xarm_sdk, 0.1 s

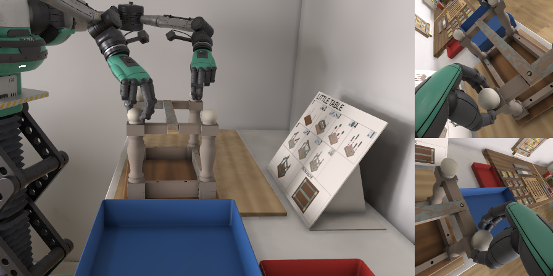R 476 -104 250, 1 1 -100, 87 -49 0, 40, tips 15 18 125, 24 72 125, 6 75 126, -10 43 56, -22 42 51. L 528 228 248, 0 1 -100, -30 95 0, 40, tips 15 -20 124, 24 -75 126, 6 -74 125, -11 -43 56, -22 -41 51. Base. Camera 855 -970 459, -22 94 -27, 97 24 4
right.set_servo_cartesian([476.2, -104.5, 250.2, -179.9, -0.8, 60.8])
right.set_gripper_position(357)
right.move_thumb(15.0, 18.0, 124.8)
right.move_index(23.8, 72.0, 125.4)
right.move_middle(6.1, 74.6, 125.7)
right.move_ring(-9.9, 42.8, 56.2)
right.move_little(-22.0, 42.0, 51.1)
left.set_servo_cartesian([527.9, 228.3, 248.5, 179.7, 0.2, -162.7])
left.set_gripper_position(352)
left.move_thumb(15.1, -19.6, 124.3)
left.move_index(24.4, -74.8, 125.7)
left.move_middle(6.4, -74.0, 125.2)
left.move_ring(-10.5, -42.7, 55.8)
left.move_little(-22.0, -41.4, 51.1)
base.move(0.0, 0.0, 0.0)

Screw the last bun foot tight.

right.set_servo_cartesian([474.3, -104.1, 249.8, -179.9, -0.8, 84.8])
right.set_gripper_position(394)
right.move_thumb(14.2, 16.2, 124.9)
right.move_index(23.7, 75.6, 125.4)
right.move_middle(6.1, 76.2, 125.6)
right.move_ring(-9.9, 41.8, 60.2)
right.move_little(-22.0, 41.0, 54.1)
left.set_servo_cartesian([527.8, 227.3, 248.1, 180.1, -0.1, -139.2])
left.set_gripper_position(374)
left.move_thumb(15.2, -18.1, 124.3)
left.move_index(24.4, -75.0, 125.6)
left.move_middle(6.4, -76.0, 125.2)
left.move_ring(-10.5, -40.7, 61.8)
left.move_little(-22.0, -40.4, 54.1)
base.move(-0.2, 0.0, 0.0)
